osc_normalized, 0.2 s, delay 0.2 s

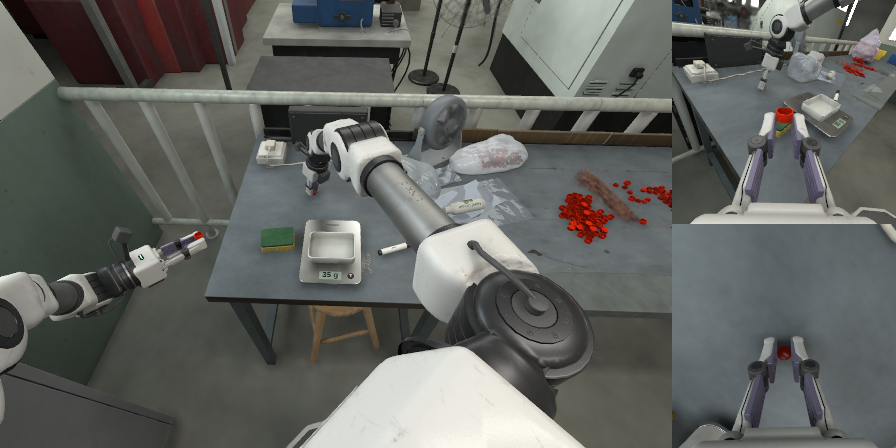R 713 -508 19, 24 0 -97, 0 -100 0, 16. L 637 -103 171, 0 -99 -14, -99 -2 14, 17. Camera 114 -55 744, 46 -43 -77, -68 -73 0

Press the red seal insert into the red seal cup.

[-0.012, 0.064, 0.226, 0.022, 0.038, 0.001, 1.00, 0.001, -0.001, -0.002, 0.001, 0.022, 0.013, 0.99]
